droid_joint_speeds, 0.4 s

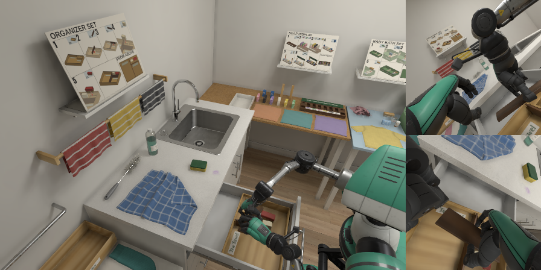R joints 109 15 -87 84 -99 93 -97, 530 36 149, -38 11 -92, 89 -23 -39, 27, tips 16 18 107, 16 77 108, 6 45 64, -10 42 57, -22 42 52. L joints 42 58 -20 136 35 -55 38, 544 144 239, 58 -23 -78, -72 29 -62, 29, tips 14 -25 124, 23 -69 126, 7 -69 125, -10 -40 67, -22 -39 60. Torso joints 165. Base. Camera 486 764 1164, 31 -74 -59, -92 -40 1

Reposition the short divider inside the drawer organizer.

[-0.02, 0.01, 0.12, -0.32, 0.30, 0.16, -0.19, 0.87, 0.000, 0.000, 0.000, 0.000, 0.000, 0.000, 0.000, 0.000, 0.000, 0.000, 0.000, 0.000, 0.000, 0.000, 0.000, 0.05, -0.30, -0.23, 0.09, -0.46, -0.16, 0.11, 0.70, 0.000, 0.000, 0.000, 0.000, 0.000, 0.000, 0.000, 0.000, 0.000, 0.000, 0.000, 0.000, 0.000, 0.000, 0.000, 0.000, 0.000, 0.000, 0.000]
